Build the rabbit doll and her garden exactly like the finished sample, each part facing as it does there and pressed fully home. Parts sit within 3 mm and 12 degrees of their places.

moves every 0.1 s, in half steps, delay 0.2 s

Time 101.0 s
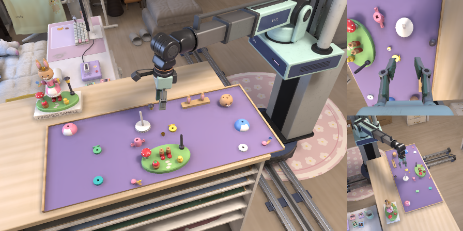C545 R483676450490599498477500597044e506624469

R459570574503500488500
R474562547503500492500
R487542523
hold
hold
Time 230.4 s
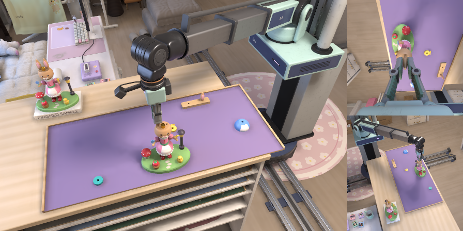C545 R486653403500600500474500597011e502601421

hold
hold
hold
R500504500
R500506500
R500508500
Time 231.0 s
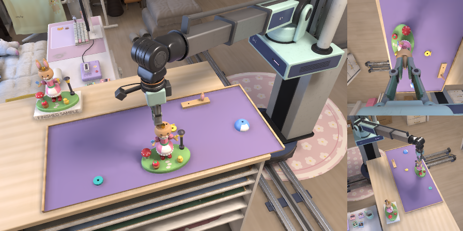C545 R486654403500600500474500597011e502602421

R500510500
R500512500
R500514500500502500500
hold
hold
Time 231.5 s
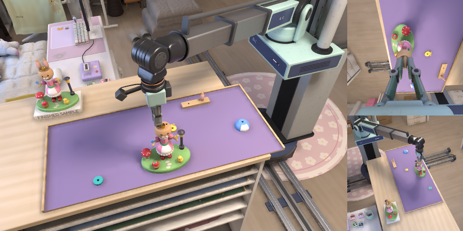C545 R486654404500600500474500597011e502603421

R500508500500500500500
R500504500
R500500500
R500500500500500500512
hold
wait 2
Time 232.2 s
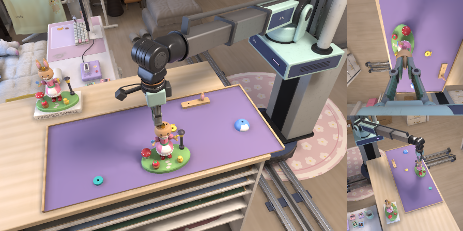C545 R486654404500600500474500597011e502603422

hold
R500498500
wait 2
R500482500
R502462502
R508440513
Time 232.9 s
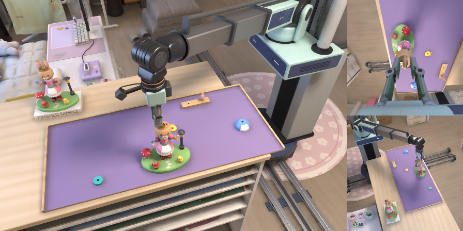C545 R486654404500600500474500597023e502602422

R519430528
R535442559
R552460587500500500507
R563486610
R570506619
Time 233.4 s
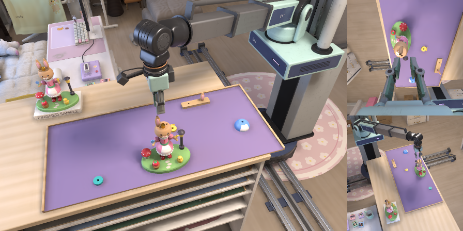C545 R490642411499600500474500597023e506593429

R572522621
R572534619
R570544619502498498500
R569552617
R567558615
